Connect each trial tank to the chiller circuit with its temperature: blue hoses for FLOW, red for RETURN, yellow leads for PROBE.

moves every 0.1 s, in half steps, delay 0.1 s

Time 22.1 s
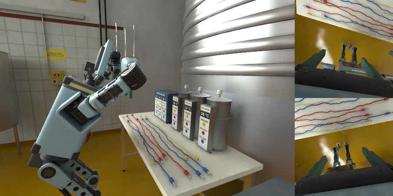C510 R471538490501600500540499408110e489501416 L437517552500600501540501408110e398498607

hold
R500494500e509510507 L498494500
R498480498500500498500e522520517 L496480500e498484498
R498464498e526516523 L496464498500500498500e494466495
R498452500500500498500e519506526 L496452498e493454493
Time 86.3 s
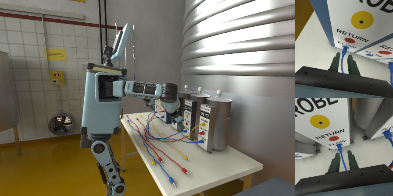C510 R576605519555582517529500404024e535523442 L523609665549583527548501412024e429524654

R473466419498536502500 L466476482500468500500
R475474417498536502500 L464484482500466500500
R479478419500536500500 L464486480500466500500
R481484419500536500500 L466488480500468500500
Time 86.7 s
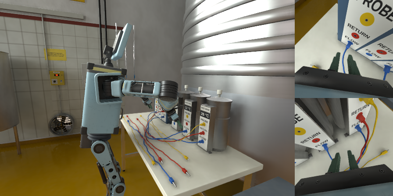C510 R570597501557582502503500400024e532519430 L515603661541583539568500427024e425523655

R483488420498538500500 L464492478500468500500
R484490422498536500500e484492464 L464496478500466500500
R486492424500536500500 L466498478500466500500
R486494422500536500500 L466500478500468500500e514498498
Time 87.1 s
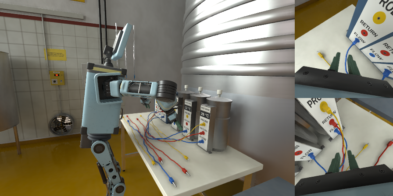C510 R566594481555582484472500404024e527518418 L506601655529582549586500449024e425523655

R484498422500536502500 L464502478500468500500
R486500422500536502500 L464502476500466500500
R488500422498536500500 L464502476500466500500
R489506420498536500500 L464506476500468500500
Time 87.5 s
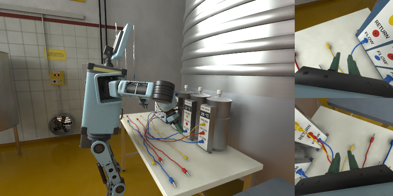C510 R563593466549582472450500413024e523519411 L499601651517582554595500470024e427523654

R489510420500534500500 L464508476500468502500
R489512420500534500500 L462510476502466502500
R491514419500536500500e473500469 L462512476502466500500
R493522417500536500500 L462516476500466500500
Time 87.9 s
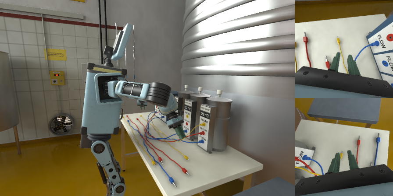C510 R561595449540582459429500430024e517520402 L491603646503582557600500495024e430526653

R493528417498536500500 L462520476500468500500
R493542419498536500500 L463526474500468500500
R497556421500534500500 L464532476500466500500
R501566436500526500500 L470540479500470500500
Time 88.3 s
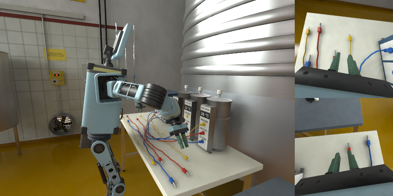C510 R559602430527582449412500452024e512522397 L482607640489582556598500520024e433529652

R505570458500514500500 L476548483500480500500
R504560480 L483544490500488500500
R503538492 L492532497
R502518498 L498518498
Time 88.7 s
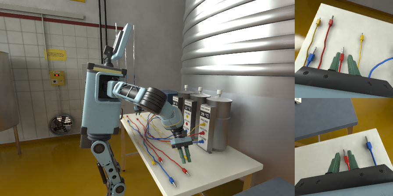C510 R560616420520582446407500464024e512526397 L477617637479582554593500536024e435535650

R500508500
L500502500
hold
hold
hold
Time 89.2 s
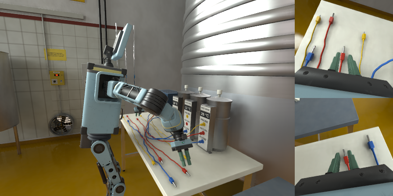C510 R560619420521582447407500464024e513527398 L476619636479582553593500537024e435537650

R497502506500498500500 L500504500
R494506513500494500500 L500508500
R492510519500490500500 L500512500500498500500
R492512521500488500500 L500514502
R492512515500490500500e507500509 L500512502500498500500
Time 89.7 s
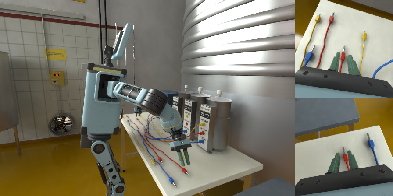C510 R559620422523582448408500460024e513528399 L476621636479582553593500537024e436537650

R497512508500494500500 L500510500
R500516504 L500514498
R498524500 L498522500
R500528498 L500528500
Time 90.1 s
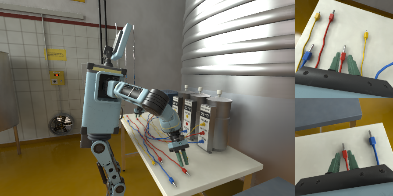C510 R558623424525582449411500455024e515528401 L476624636478582553593500538024e436539649

R502532500 L500532500
R500526500 L500528500
R500514500 L500516500
R500506500 L500506500
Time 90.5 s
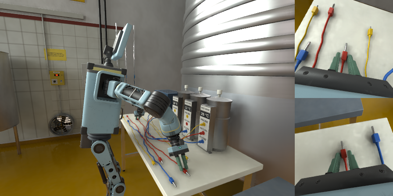C510 R558630424525582449410500455024e516531403 L476631636478582553593500538024e438542647

L500502500
hold
R500500500500500500476 L500500500498500500476
hold
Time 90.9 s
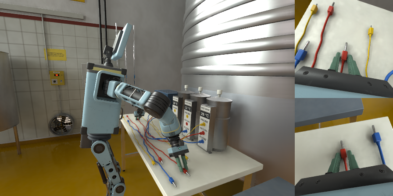C510 R558630424525582449411500455024e516532403 L476631637478582553593500538024e438542647

hold
hold
hold
hold
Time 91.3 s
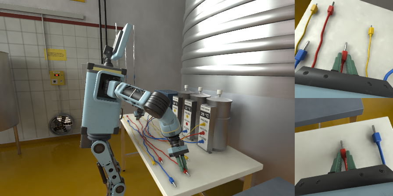C510 R558630424525582449411500455015e516532403 L476631637478582552593500538015e438542647

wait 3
R502480502 L502484500500502500500
R503456506500498500500 L506466503500506500500
R508432517500488500500 L511452505500518500500e495466511
R513416528500478500500 L517448510500528502500
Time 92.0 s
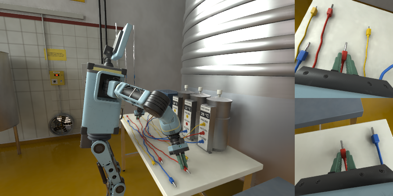C510 R558626425526582449411500455015e515530402 L477627637480582553593500536015e437540648

R520408538500470500500 L523448513500532500500
R523412547500468500500 L523454513500534500500
R524418553498466500500e500470498 L525458513500534500500
R526424559500464500500e506470505 L527460513500534500500
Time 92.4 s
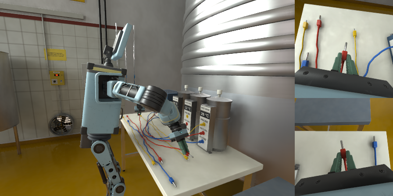C510 R562606433536582456422500437015e512523397 L481616639493582556599500513015e434532651

R523430563500464500500 L527462513500534500500
R521436565500464502500 L527464513500532500500
R521440569500464502500 L527466513500532500500
R520444571502466500500 L527466513500534500500
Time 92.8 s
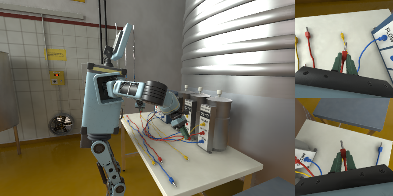C510 R567590447546582467442499418015e513517398 L487608642507583556599500487015e429527654

R518450572502466500500 L527468515500534500500
R514454576500464500500 L529468515500534500500
R513458580500464500500 L529468513500534500500
R511464582502464500500e523476533 L529468513500534500500
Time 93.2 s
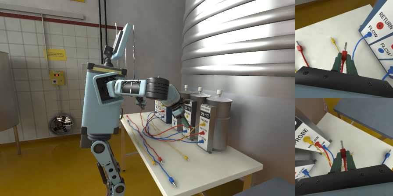C510 R571579463553582480466499406015e517513403 L493600645521583552592501462015e423523655

R509468585502464500500 L529470515500534500500
R504474591500464500500 L528472517500534500500
R500486595500464500500 L528472517498534500500
R497496598500464500500 L530472517498534500500e478482502
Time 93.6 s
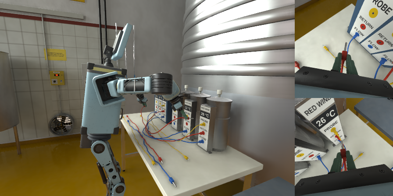C510 R572572482556583496493499400015e523509411 L500594648534583545579501439015e417520656

R493510600502464500500 L532472520500534500500
R489524597502466500500 L532476522500534500500
R486544593500468500500 L531484526500534500500
R489556585500470500500 L533492530500534500500
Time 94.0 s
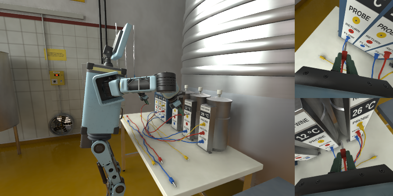C510 R571574504555583511520500402015e529509423 L507588652544583534561500421015e413517657

R492572570500480500500e522530559 L529518529500534500500
R498582554502490500500e518536556 L525542525500532500500
R506582539 L522558521500520500500
R511572525 L523562515
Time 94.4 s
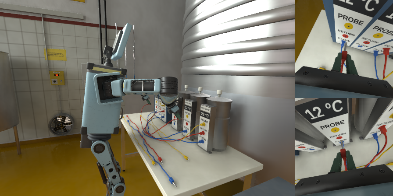C510 R569592521552583520536500407015e535518439 L514593659552583521537500407015e415518656

R511550513500500500500 L517546508
R508526505 L511524505
R502510500 L504508502
R500504500 L500504500
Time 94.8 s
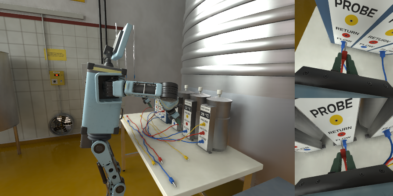C510 R571601524552583520536500407015e535522442 L517601661552583520536500407015e419521656

hold
hold
hold
R510500499 L507500507
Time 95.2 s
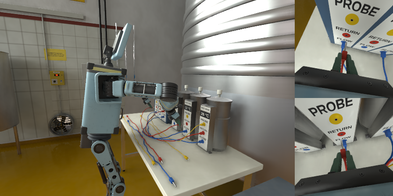C510 R571601524552583520536500407015e535523443 L517602661552583520536500407015e420521656

R518500498 L517500514
R520500500 L519500514
R518500504 L517500510e519494496
R515500506 L513500507
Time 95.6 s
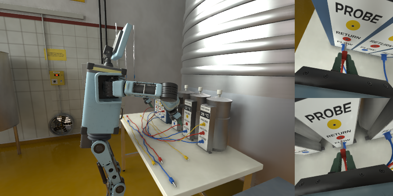C510 R575601524552583520536500407015e535523443 L520602663552583520536500407015e422521655

R513500506 L511498507
R513500506 L513502506
R515500506 L515500506
R517500506 L515500506
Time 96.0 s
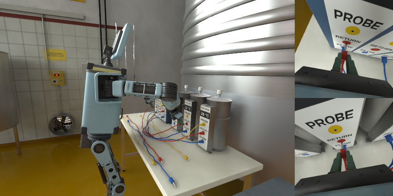C510 R577601525552583520536500407015e535523445 L523602665552583520536500407015e426520655

R512502503 L513502506
hold
hold
hold
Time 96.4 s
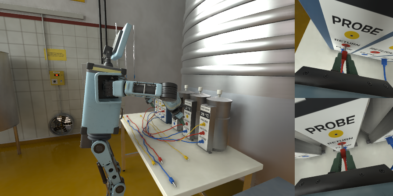C510 R579601526552583520536500407015e535523446 L525602665552583520536500407015e428521654

R508500503 L508500503
R513500506 L513500506
R519500506500500498500 L519500506500500498500
R521500508 L523500509
R525500509500500496500 L527500509500498496500
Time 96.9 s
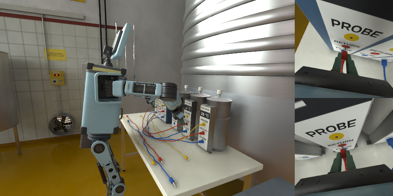C510 R581601526552583520536500407015e536523447 L526602666552583520536500407015e429521654

R531500511 L531500511
R537500514 L537500514503500494500
R537500514503500494500 L541502515
R533500512 L535502512
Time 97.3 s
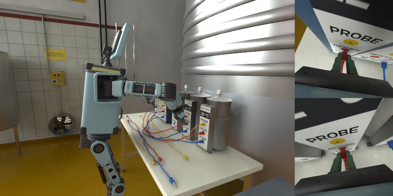C510 R583601527552583520536500407015e536524449 L529602667552583521537500407015e432521653

R533500512 L531502509
L531502511
R529500511
L527500509
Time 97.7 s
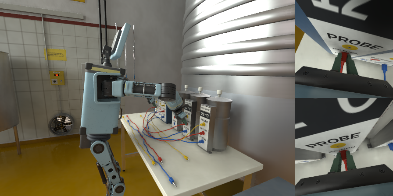C510 R585601528553583520536499407016e536524450 L531602668552583521536500407016e435522652

hold
hold
R519500506 L519500506
R511500505502500498500 L512500503
R506500503500500500500 L506500501498500498500
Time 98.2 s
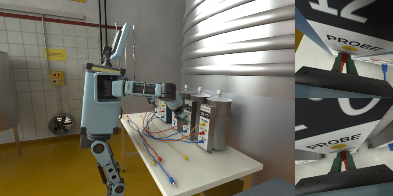C510 R585601528553583520537499407015e536524450 L531602668552583521536500407015e434522652

R500500500 L500498498498500500500
R498500500 L496498498
R496500498 L494498497
R496500498500500502500
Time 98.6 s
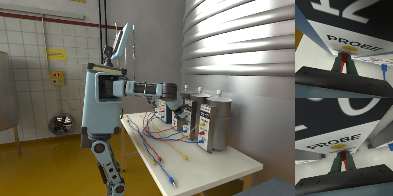C510 R585601528553583520536499407015e536524449 L531602668552583520536500407015e433522653

hold
hold
R494500497500502500510 L494498497500498502510
R494500497500500500509 L494498497500498502509
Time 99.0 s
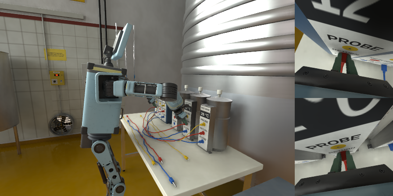C510 R585601528552583520537500407015e536523449 L531602668553583520536500407015e433522653

L494498497500500500500
R500498500
R500498500 L498500500
R490486495 L490486495
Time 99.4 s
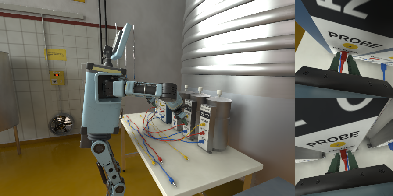C510 R584601528552583520537500407024e536524449 L530602668552583520537500407024e432521653

R475472487500502500500 L477468491500498500500
R455464467500510500500 L453456489500490500500
R441470447500518500500 L431454488500482500500
R441482435500526500500 L423462490500474500500e432482513
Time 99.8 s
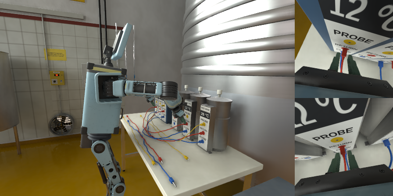C510 R579596524553583519534500406024e535520444 L524596666551583522540500408024e425519655

R445496432500532500500e494494463 L422478492500468500500
R451506434498536500500 L426492492500464500500
R454510439498536500500 L428496494500464500500
R456512439500536500500 L430502496500466500500
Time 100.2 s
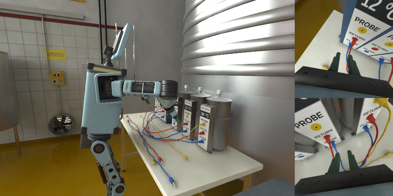C510 R567594509556583506512500401024e534519434 L507590664545583533560500420024e411517657

R458514439500536500500 L432506497500466502500
R460514441498534500500 L434506495502466502500
R462514444498534500500 L434508495502466500500
R462514446500536500500 L436512497500464500500
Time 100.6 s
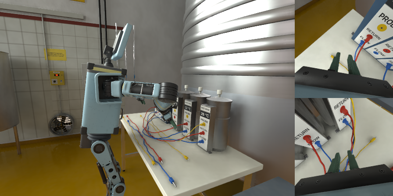C510 R558597496556582491485500401024e532522429 L492591663535583544579500438024e403519657

R462512446500534500500 L436512497500464500500
R460514445498534500500 L436512495500466500500
R460514445498534500500 L436514493500466500500
R460516445500534502500 L436516493500466500500
